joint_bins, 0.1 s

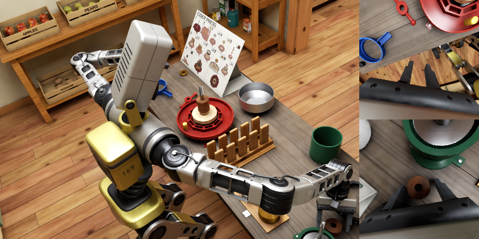R joints 97 70 -123 71 -95 85 142, 364 -582 22, -32 -27 -91, -64 76 0, 76. L joints 108 88 -98 137 -82 96 7, 281 311 151, 0 0 -100, -68 -73 0, 30. Torso joints 348. Base. Camera -253 -817 1139, 36 63 -69, 78 -61 -16

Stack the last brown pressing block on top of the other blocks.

128 128 128 128 128 128 128 177 128 128 128 128 128 128 128 69 128 128 128 128
